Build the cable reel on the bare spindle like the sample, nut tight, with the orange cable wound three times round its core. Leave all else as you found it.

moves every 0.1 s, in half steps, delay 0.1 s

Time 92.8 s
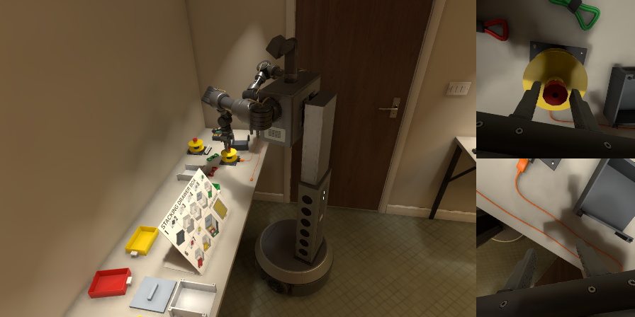C533 R510730677500600500443500582060e536629723 L464740654500600500534500594045e455629609

L500500498500476500500
L500500498500434500500
L500500500500400500500
L500502500500388500500
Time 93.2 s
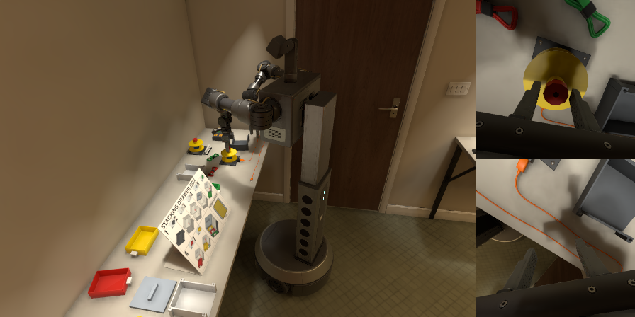C533 R510730677500600500443500582060e536629723 L464740654500600500504500600045e453630608

L502502498500388500500
L500500498500386500500
L500498500500386500500
L500500500500386500500
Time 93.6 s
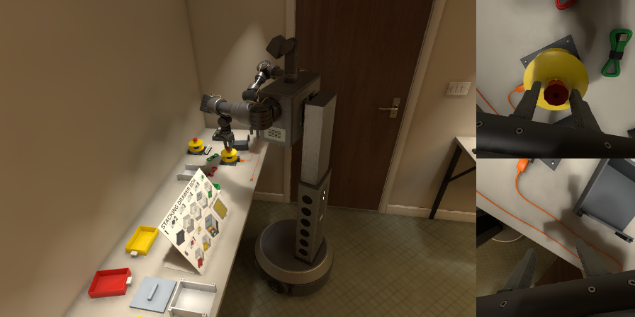C533 R510730677500600500443500582060e536629723 L464740654501600500431500572045e450637605

L500502500500386500500
L500500500500388500500
L500500500500388500500
L500500500500386500500
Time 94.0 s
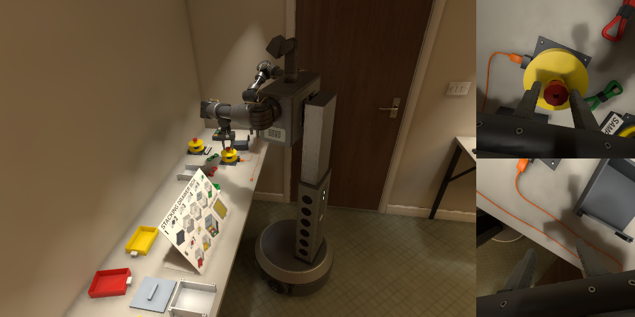C533 R510730677500600500443500582060e536629723 L464740654501600500400501500045e449643602

L500500500500386500500e500520496
L502500500498388500500e504510502
L502500500498386500500e504500504
L502500500500388500500
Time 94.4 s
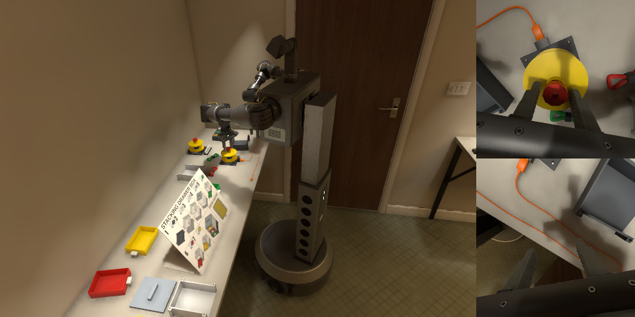C533 R510730677500600500443500582060e536629723 L464740654501600500431500428045e449648601

L500498500500386502500e500500500
L500500498500384500500e500498502
L500498500500384500500e500498500
L500500500500386500500e500498500
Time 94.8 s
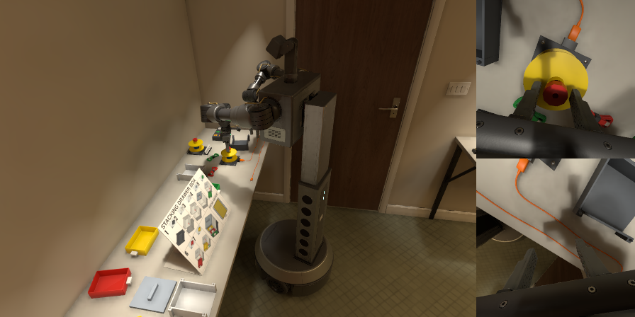C533 R510730677500600500443500582060e536629723 L464740654500600500505500400045e449648601

L500500500500386500500e500500500
L500500500500386500500e500496500
L500500498500388500500e500500500
L500500500500388500500e502502502
